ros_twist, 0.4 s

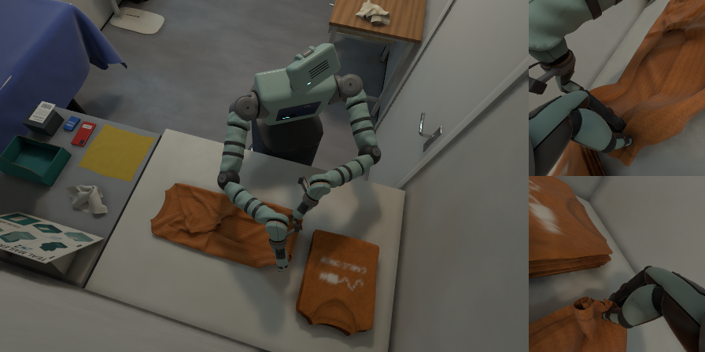R 731 -229 84, 9 -1 -100, 98 -15 9, 0, tips 13 30 105, 18 43 106, 3 42 106. L 568 -126 83, 6 -8 -99, -62 78 -10, 2, tips 13 -27 105, 18 -41 105, 5 -42 106. Base. Camera 896 -350 1315, -40 11 -91, 24 97 1

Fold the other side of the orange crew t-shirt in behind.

right_twist: {linear: {x: -0.001, y: -0.001, z: 0.002}, angular: {x: -0.01, y: -0.01, z: 0.00}}
right_gripper: {position: 0.000}
right_thumb: {thumb_x: 0.000, thumb_y: 0.000, thumb_z: 0.000}
right_index: {index_x: 0.000, index_y: 0.000, index_z: 0.000}
right_middle: {middle_x: 0.000, middle_y: 0.000, middle_z: 0.000}
left_twist: {linear: {x: 0.000, y: -0.001, z: 0.004}, angular: {x: 0.00, y: -0.01, z: 0.00}}
left_gripper: {position: 0.000}
left_thumb: {thumb_x: 0.000, thumb_y: 0.000, thumb_z: 0.000}
left_index: {index_x: 0.000, index_y: 0.000, index_z: 0.000}
left_middle: {middle_x: 0.000, middle_y: 0.000, middle_z: 0.000}
cmd_vel: {linear: {x: 0.000, y: 0.000}, angular: {z: 0.000}}
